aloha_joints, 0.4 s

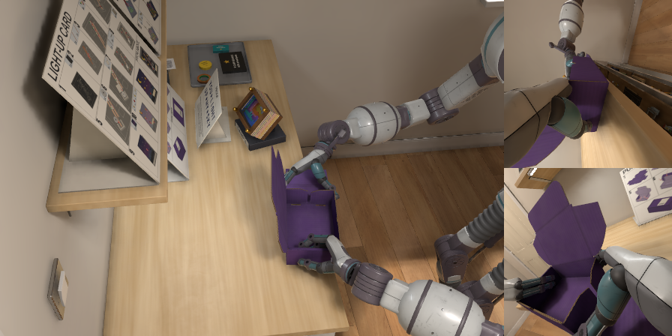R joints 22 31 -15 106 73 -40 25, 636 -108 841, 1 88 -48, 100 0 2, 119, tips 19 -30 141, 30 144 143, 6 146 145. L joints 42 46 -43 104 93 -30 -107, 687 109 833, 74 -30 -60, 24 96 -17, 6, tips 18 -52 151, 30 -78 154, 6 -79 155. Torso joints 503. Base. Camera 945 945 2063, -9 -70 -71, -99 12 1
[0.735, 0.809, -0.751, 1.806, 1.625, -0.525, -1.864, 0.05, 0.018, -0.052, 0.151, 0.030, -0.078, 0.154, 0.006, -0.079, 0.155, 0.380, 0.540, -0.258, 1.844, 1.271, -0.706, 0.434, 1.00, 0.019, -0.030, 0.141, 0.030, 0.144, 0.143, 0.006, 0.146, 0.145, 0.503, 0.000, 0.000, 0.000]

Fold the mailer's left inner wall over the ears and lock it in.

[0.699, 0.792, -0.734, 1.791, 1.661, -0.500, -1.990, 0.00, 0.022, -0.058, 0.150, 0.030, -0.076, 0.153, 0.006, -0.076, 0.154, 0.387, 0.538, -0.258, 1.845, 1.265, -0.706, 0.438, 1.00, 0.020, -0.032, 0.141, 0.031, 0.144, 0.143, 0.006, 0.146, 0.145, 0.501, 0.000, 0.000, 0.000]
